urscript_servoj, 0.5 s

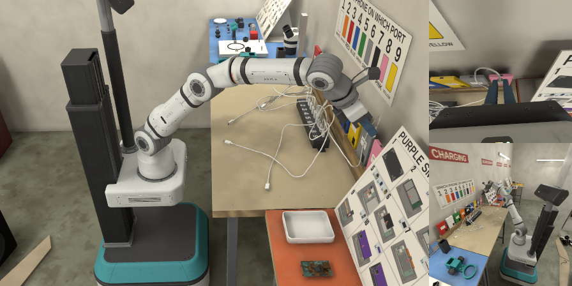R joints 36 36 41 24 70 -40, 703 -364 215, 66 -1 -75, 3 -100 3, 11. Torso joints 236. Base. Camera 280 -1175 772, 1 81 -59, 100 -2 -1
servoj([0.6300, 0.6202, 0.7150, 0.4210, 1.2140, -0.6952])
rq_move(230)
set_torso([0.236])
set_base([0.000, 0.000, 0.0000])

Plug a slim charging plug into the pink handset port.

servoj([0.6105, 0.6949, 0.6321, 0.4220, 1.1986, -0.6323])
rq_move(255)
